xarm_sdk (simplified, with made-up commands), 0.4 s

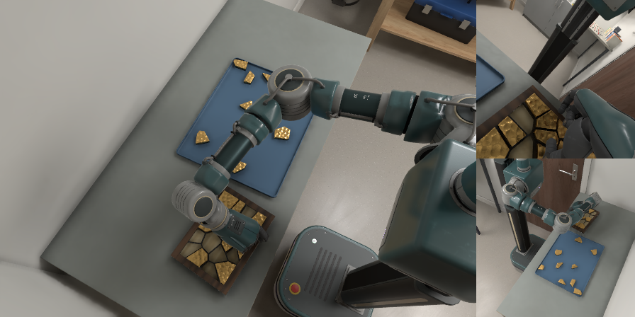R 369 136 903, 0 0 -100, -100 -10 0, 29, tips 16 16 107, 16 78 108, 7 43 74, -10 40 66, -22 39 60. Base. Camera 299 309 1759, 19 -38 -91, -89 -45 0
arm.set_servo_cartesian([369.0, 135.7, 903.2, -180.0, -0.1, -84.4])
arm.set_gripper_position(257)
arm.move_thumb(16.2, 16.4, 107.0)
arm.move_index(16.0, 77.7, 107.9)
arm.move_middle(6.6, 43.2, 73.9)
arm.move_ring(-9.6, 40.1, 65.7)
arm.move_little(-21.5, 38.9, 59.7)
base.move(0.0, 0.0, 0.0)

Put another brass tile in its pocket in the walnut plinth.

arm.set_servo_cartesian([369.7, 135.6, 912.9, -180.0, 0.0, -84.4])
arm.set_gripper_position(256)
arm.move_index(15.8, 77.0, 108.1)
arm.move_middle(6.7, 43.2, 74.1)
arm.move_ring(-9.6, 39.9, 65.1)
arm.move_little(-21.5, 39.1, 58.8)
base.move(0.0, 0.1, 0.0)
